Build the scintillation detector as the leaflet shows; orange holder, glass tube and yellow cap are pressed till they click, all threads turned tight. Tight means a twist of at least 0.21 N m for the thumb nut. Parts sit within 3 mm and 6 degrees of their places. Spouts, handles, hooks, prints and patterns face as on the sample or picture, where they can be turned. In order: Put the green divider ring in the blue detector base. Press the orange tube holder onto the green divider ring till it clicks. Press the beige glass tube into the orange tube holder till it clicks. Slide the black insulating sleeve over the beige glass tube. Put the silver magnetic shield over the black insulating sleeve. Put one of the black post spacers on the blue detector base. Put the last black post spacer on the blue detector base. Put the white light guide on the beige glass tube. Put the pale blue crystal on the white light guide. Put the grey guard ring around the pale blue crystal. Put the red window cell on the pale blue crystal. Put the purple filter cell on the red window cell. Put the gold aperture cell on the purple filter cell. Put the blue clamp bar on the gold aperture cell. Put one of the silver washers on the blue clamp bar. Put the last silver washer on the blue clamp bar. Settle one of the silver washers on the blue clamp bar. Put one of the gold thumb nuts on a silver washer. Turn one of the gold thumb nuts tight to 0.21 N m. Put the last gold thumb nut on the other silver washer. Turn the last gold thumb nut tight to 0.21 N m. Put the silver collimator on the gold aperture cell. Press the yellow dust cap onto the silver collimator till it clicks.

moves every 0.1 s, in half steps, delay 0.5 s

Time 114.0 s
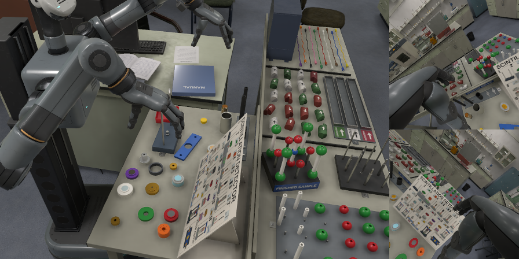C541 R477633402499600500600501499096t517487622i529606624m506607625r482607621e390646378 L515630508500600500400500502096t517513622i529394623m506393625r482393621e456620582

hold
R500496500 L500496500
R500488500e500488500 L500488500e500488500
R499474502e500476500 L500476500e500474500
R499462502e500464500 L499464502e500464500
R499454502e500456500 L499454502e499458497
R500450500e502452501 L499450502e499456497
R498456499e500458500 L500456500e501458498
R500458500e500458500 L500456500e500456500
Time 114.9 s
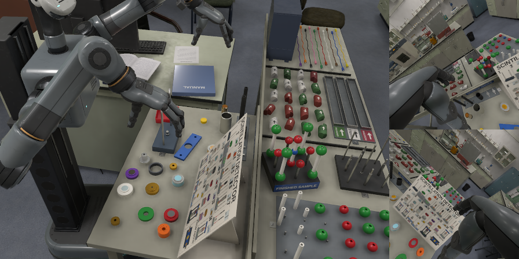C541 R477631402499600501600501499096t517487622i529606624m506607625r482607621e390645378 L515629508500600500400500502096t517513622i529394623m506393625r482393621e456619582

R500458500e500456500 L500456500e500456500
R500456500e500456500 L500456500e500456500
R500458500e500458500 L500458500e500458500
R500458500e500458500 L500458500e500458500
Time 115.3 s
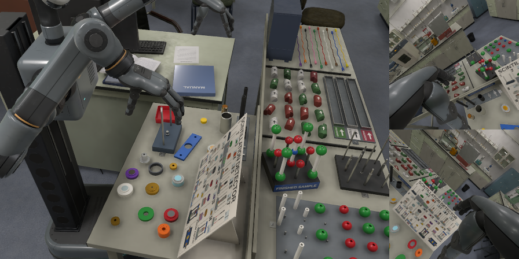C541 R477621402499600500600501499096t517487622i529606624m506607625r482607621e391635378 L515619508500600500400500502096t517513622i529394623m506393625r482393621e456610582

R500458500e500458500 L500458500e500458500
R500456500e500456500 L500456500e500456500
R500456500e500456500 L497456501e500456500
R499456502e500458500 L497458501e500458500
